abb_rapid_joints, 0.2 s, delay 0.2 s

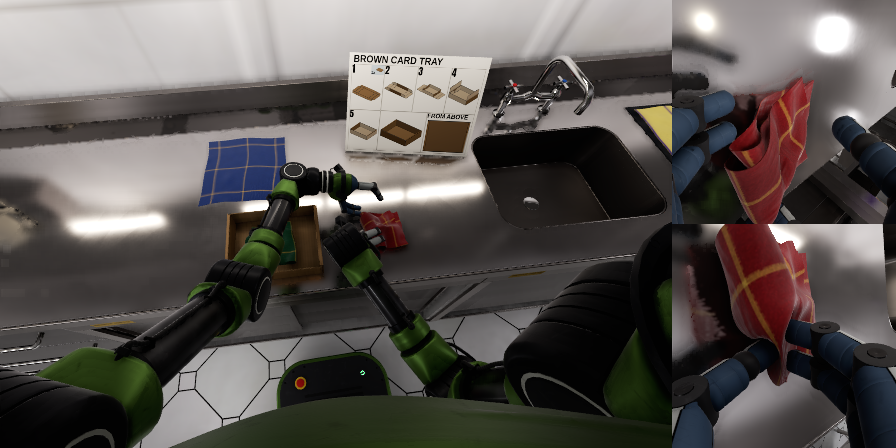R joints -29 -10 114 -13 -90 100, 453 -172 50, 42 -67 -61, 0 -67 74, 1, tips 0 -11 145, 12 7 146, -12 6 146. L joints -20 30 50 86 -75 87, 567 -175 53, -14 -68 -72, 0 -72 69, 65, tips 0 42 146, 12 -40 146, -12 -40 147. Torso joints 725. Base. Camera 99 -10 813, 48 -7 -88, -15 -99 0
T_ROB_R: MoveAbsJ [-28.8,-9.7,113.9,-13.3,-89.7,99.5], vmax, fine, tool0;
T_ROB_R: g_MoveTo 0.5;
T_ROB_R: Set_thumb [0.0,-10.8,145.1];
T_ROB_R: Set_index [11.5,7.3,146.0];
T_ROB_R: Set_middle [-11.5,6.3,146.1];
T_ROB_L: MoveAbsJ [-20.4,29.8,50.4,86.3,-74.9,87.2], vmax, fine, tool0;
T_ROB_L: g_MoveTo 64.8;
T_ROB_L: Set_thumb [0.0,41.7,145.5];
T_ROB_L: Set_index [11.5,-40.4,146.4];
T_ROB_L: Set_middle [-11.5,-39.8,146.7];
Set_torso [725.2];
Set_base [0.0,0.0,0.0];

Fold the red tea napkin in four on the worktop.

T_ROB_R: g_MoveTo 0.0;
T_ROB_R: Set_thumb [0.0,-1.2,141.0];
T_ROB_R: Set_index [11.5,1.2,142.7];
T_ROB_R: Set_middle [-11.5,-0.5,143.2];
T_ROB_L: MoveAbsJ [-20.8,31.1,51.1,83.2,-75.3,91.1], vmax, fine, tool0;
T_ROB_L: g_MoveTo 65.1;
T_ROB_L: Set_thumb [0.0,41.8,145.4];
T_ROB_L: Set_index [11.5,-40.8,146.4];
T_ROB_L: Set_middle [-11.5,-39.3,146.7];
Set_base [0.0,0.1,0.0];
